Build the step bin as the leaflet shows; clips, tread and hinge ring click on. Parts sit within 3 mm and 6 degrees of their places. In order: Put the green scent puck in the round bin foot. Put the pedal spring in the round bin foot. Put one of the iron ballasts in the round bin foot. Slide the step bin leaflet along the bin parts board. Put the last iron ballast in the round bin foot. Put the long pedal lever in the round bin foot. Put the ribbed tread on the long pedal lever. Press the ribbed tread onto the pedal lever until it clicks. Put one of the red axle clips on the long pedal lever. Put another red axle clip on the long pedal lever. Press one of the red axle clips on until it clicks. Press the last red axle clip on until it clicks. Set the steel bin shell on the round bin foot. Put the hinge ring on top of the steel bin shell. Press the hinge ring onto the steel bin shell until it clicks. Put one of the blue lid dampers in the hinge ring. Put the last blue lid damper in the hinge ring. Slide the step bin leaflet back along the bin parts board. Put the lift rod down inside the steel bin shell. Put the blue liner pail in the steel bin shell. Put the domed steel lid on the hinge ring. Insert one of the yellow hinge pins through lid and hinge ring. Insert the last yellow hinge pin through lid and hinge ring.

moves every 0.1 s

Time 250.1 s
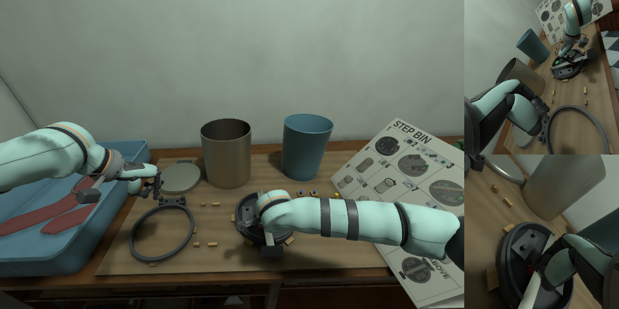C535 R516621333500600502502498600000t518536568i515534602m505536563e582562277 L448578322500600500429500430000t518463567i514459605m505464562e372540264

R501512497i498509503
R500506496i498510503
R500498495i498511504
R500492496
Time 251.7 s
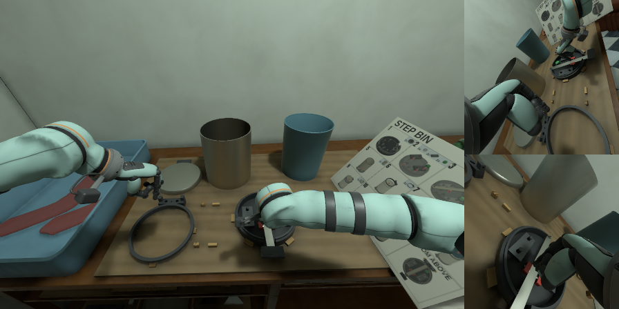C535 R515615330500600501502499600000t518537568i515539604m505536563e583558276 L449578322500600500429500430000t518463567i514459605m505464562e372540263

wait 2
Lt500500507i499493502m500500503
Lt498507525i499477504m499496519
Lt496527536i500461502m498476537
Lt496543529i501462498m499456538
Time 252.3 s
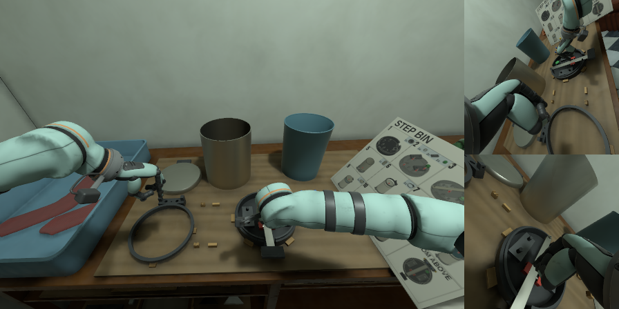C535 R515615330500600501502499600000t518537568i515539604m505536563e583558276 L449578322500600500429500430006t516468590i513439608m504460581e372540263

Lt497540514i501472496m500455524
Lt499527501i502484496m499470508
Li503491498m500483500
Lt500505499i503496499
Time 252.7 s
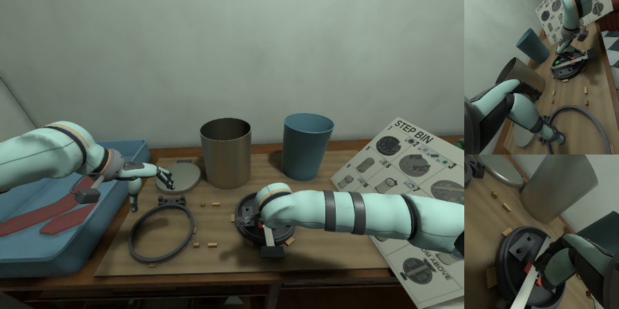C535 R515615330500600501502499600000t518537568i515539604m505536563e583558276 L449578322500600500429500430080t513509604i516413605m503416606e372540263

hold
Ri499502501 Lm500498500
Rt499500510i499512503m500500506
Rt497488530i500529504m499505523
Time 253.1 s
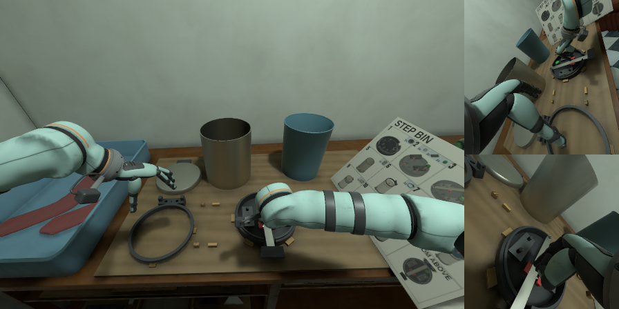C535 R515615330500600501502499600000t518537568i514540605m505536563e583558276 L449578322500600500429500430080t513510603i518411604m504411605e372540263

Rt495465536i500538501m498527538
Rt496455526i503538497m498546535
Ri504525496m498544520
Rt499480499m501531505
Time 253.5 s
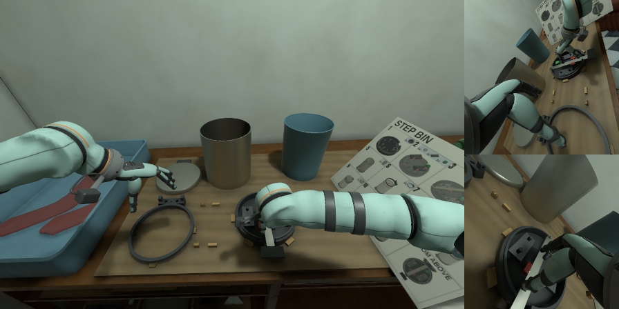C535 R515615330500600501502499600058t513503606i515579607m502567604e583558276 L449578322500600500429500430080t513510603i518411604m504410605e372540263

Rt500492498m501515500
hold
hold
R505487500501494498500t500506501i500495501m500493500 L500493498503505501500t500495501i500505501m500506500
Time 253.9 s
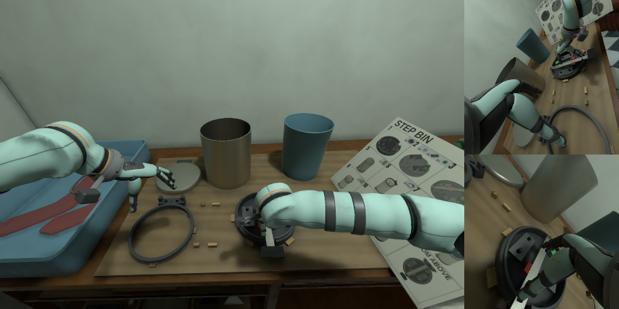C535 R515615330500600501502499600081t513490603i518589604m503589605e583558276 L449578322500600500429500430080t513510603i518411604m504410605e372540263

R510476502503488496500t500511501i500489501m500488500 L501488498506511502500t500489501i500511501m500511500
R518475505504486495500t500512501i500487501m500488500 L506487498507513502500t500488501i500512501m500512500
R524478507504485495500t500512500i500488500m500488500 L512488500507514502500t500487500i500512500m500512500
R523482507503487496500t499511500i500489500m500488500 L517492503506511501500t500489500i500511500m500512500e508492513
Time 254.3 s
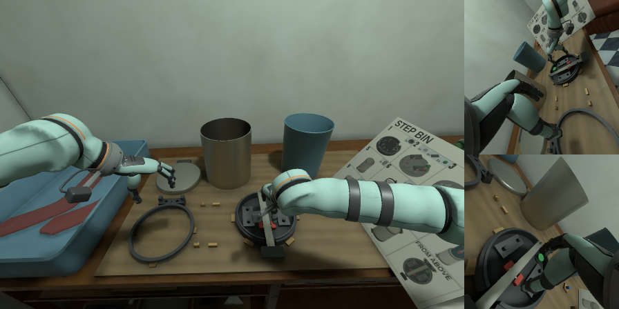C535 R522606332506600506484495599064t513501605i518577606m503577605e591553273 L451574322498600509418504442065t513500605i517422605m504421605e373539264

R519487506502490497500t499511500i500489500m500488500 L520495506504507501500t499488500i500511500m500512500e507514524
R515488505502492497500t500512500i500489500m500488500 L521497508503507501500t500487500i500512500m500512500
R515487505503492497500t500511500i500490500m500495500 L523498510503507501500t500492500i500508500
R522483507503488496500i500494500m500495500 L531498514504507500500i500502500m500501500
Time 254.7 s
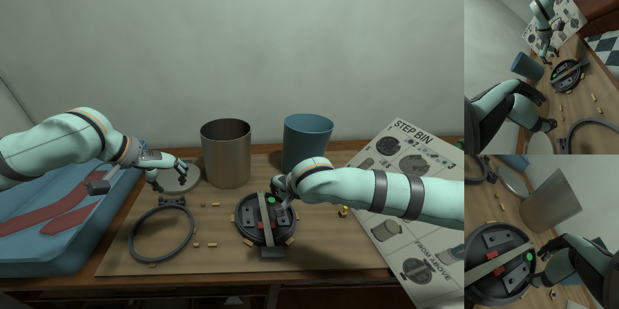C535 R530600336510599512467492594034t513516605i518562606m503562605e597550269 L460573327498599515411505455035t513484605i517437606m504437605e378547276

R529479509504485495500t500503500i500496500m500496500 L540496518505509501500t500501500i500502500m500502500
R532477510504484495500m500498500 L544496521506509501500t500497500i500504500m500504500
R532477510504484494500t501505499i500495499m500497499 L544496522505508501500t500498500i500502500m500501500
R532477510505484494500t500501500i500500499m500499500 L540496521504507501500t500491498i500506499m500503499
